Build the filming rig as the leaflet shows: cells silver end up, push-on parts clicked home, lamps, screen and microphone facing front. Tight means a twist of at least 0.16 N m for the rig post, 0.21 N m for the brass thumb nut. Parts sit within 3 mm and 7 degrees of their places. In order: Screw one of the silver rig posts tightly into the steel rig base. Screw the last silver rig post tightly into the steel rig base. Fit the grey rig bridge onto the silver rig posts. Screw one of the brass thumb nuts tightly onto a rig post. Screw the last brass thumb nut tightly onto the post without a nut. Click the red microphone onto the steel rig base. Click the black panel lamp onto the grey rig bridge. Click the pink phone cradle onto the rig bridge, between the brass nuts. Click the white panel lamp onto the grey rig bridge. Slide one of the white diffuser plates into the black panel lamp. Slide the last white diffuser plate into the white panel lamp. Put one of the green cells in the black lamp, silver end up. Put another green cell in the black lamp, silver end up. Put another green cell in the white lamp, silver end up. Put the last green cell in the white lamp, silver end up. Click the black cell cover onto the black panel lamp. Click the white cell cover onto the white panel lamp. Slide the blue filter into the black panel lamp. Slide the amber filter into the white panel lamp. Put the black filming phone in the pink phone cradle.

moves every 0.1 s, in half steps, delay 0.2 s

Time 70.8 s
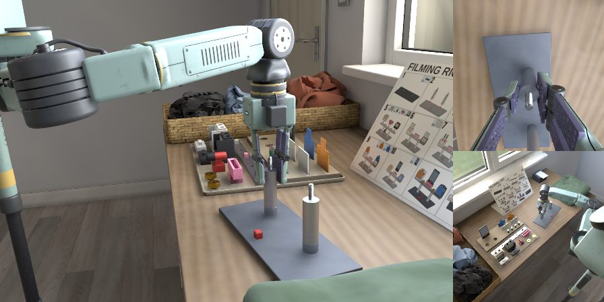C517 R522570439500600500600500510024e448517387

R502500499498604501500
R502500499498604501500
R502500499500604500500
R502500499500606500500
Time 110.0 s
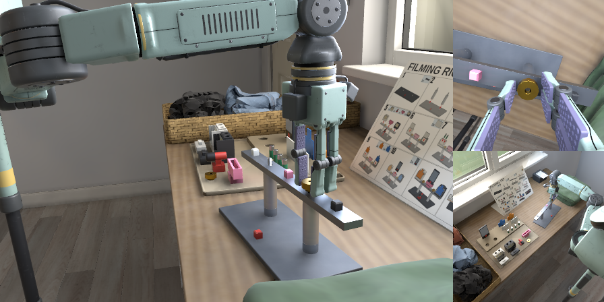C517 R535560403500600500571500429036e447507388

R500502500500388500500
R500502500500390500500
R500500500500390500500
R500498500500392500500
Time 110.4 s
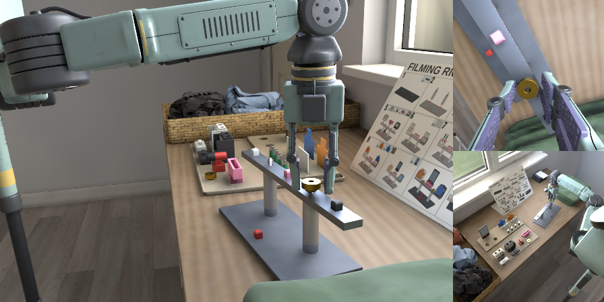C517 R535560403500600500599500515036e447509387

R501500502500390500500
R500502500500388500500
R500500500500390500500
R500500500500396500500
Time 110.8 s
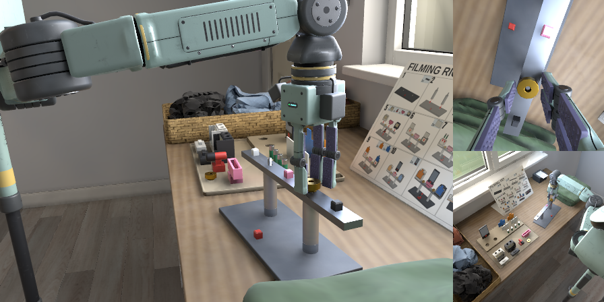C517 R535560404500600500557500582036e447511387

R500500500500434500500
R500500500500476500500
hold
hold
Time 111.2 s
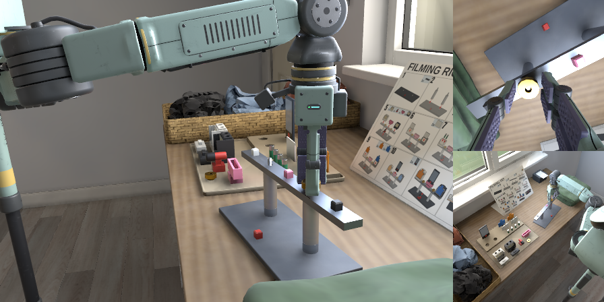C517 R535560403500600500511500599036e447511387

R500500500500518500481
R500500500500538500500
R500500500500566500500
R500500500500590500500
